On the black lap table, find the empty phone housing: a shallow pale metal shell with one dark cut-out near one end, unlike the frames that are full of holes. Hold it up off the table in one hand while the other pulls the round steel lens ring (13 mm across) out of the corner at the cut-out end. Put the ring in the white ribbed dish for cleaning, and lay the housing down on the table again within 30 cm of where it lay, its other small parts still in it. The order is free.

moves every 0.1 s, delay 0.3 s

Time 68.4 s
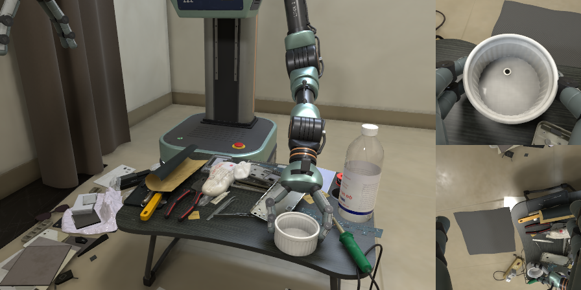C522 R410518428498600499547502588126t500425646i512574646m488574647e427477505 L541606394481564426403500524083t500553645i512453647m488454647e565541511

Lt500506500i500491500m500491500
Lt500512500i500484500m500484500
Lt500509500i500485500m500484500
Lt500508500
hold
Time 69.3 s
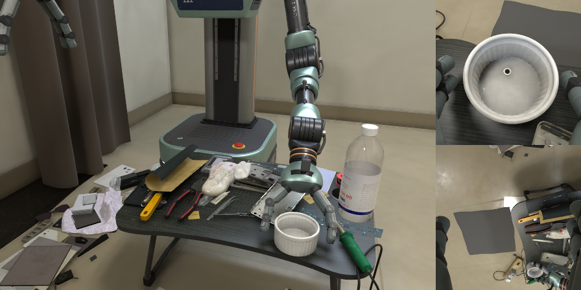C522 R410518428498600499547501588126t500425646i512574646m488574647e427477505 L541606394481564426403500524116t500567645i512435647m488434647e565541511

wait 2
L501488506
L502477512
L504469516
L503464516
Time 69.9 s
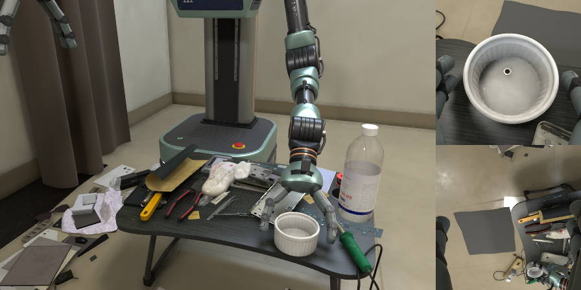C522 R410518428498600500547501588126t500425646i512574646m488574647e427477505 L541605394481564426403500524117t500568645i512435647m488434647e566541512

L503463513
L502465509
R499499501 L501470507
L501473506
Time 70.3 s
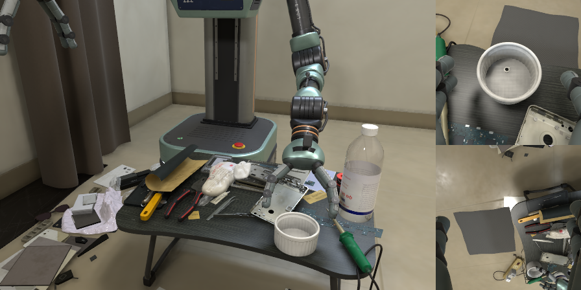C522 R410518429498600499547501588126t500425646i512574646m488574647e427477505 L542591400481564426403500524117t500568645i512435647m488434647e574542520

L501479504
L501483503
L500491502
L500495501
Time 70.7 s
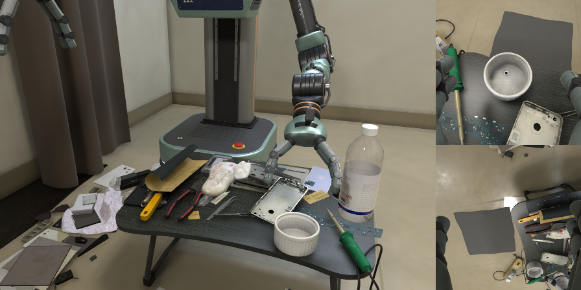C522 R409518428498600499547501588126t500425646i512574646m488574647e427477505 L543580403481564426403500524117t500568645i512435647m488434647e579541522

hold
hold
hold
hold
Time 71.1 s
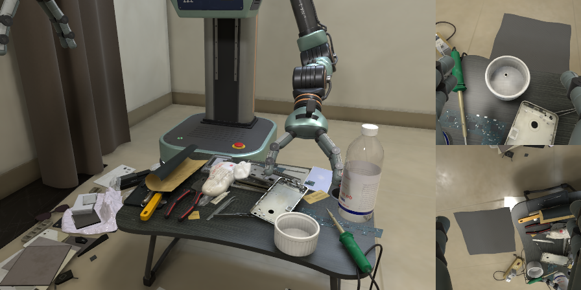C522 R409518428498600499547501588126t500425646i512574646m488574647e427477505 L543578403481564426403500524117t500568645i512435647m488434647e580541522

hold
hold
hold
hold
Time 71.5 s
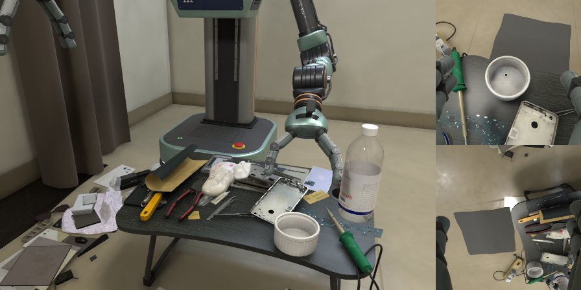C522 R409518428498600499547501588126t500425646i512574646m488574647e427477505 L543578403481564426403500524117t500568645i512435647m488434647e580541522

hold
hold
hold
hold
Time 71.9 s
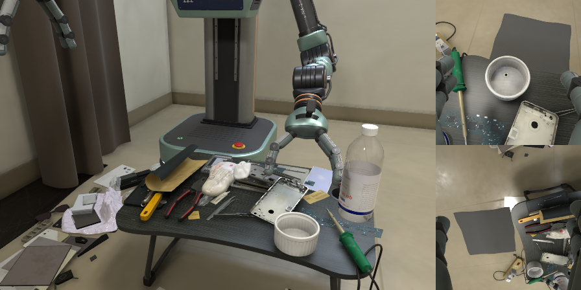C522 R409518428498600499547501588126t500425646i512574646m488574647e427477505 L543578403481564426403500524117t500568645i512435647m488434647e580541522

done
